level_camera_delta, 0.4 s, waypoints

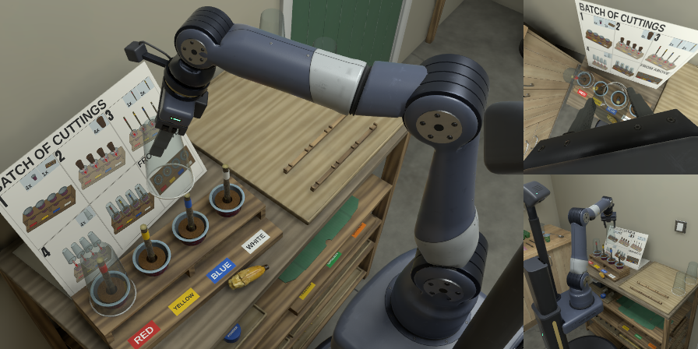R -164 762 674, -40 92 1, 2 -1 100, 60. Base. Camera 1139, 1 79 61, 100 -1 0

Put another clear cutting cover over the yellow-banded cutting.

R456514430500490500499 B500500500
